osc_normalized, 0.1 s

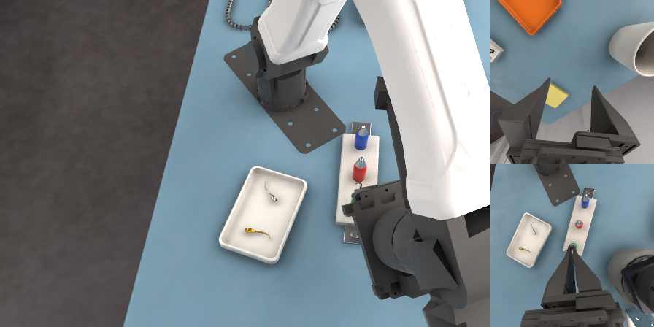R 91 -95 905, -14 -49 -86, -97 26 0, 4. L 397 296 959, -3 2 -100, 0 100 2, 75. Camera 334 140 1470, -24 -50 -83, -85 52 -7

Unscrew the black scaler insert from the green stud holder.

[0.000, 0.000, 0.000, -0.001, -0.003, -0.017, 0.43, 0.000, 0.000, 0.000, 0.000, 0.000, 0.000, -1.00]
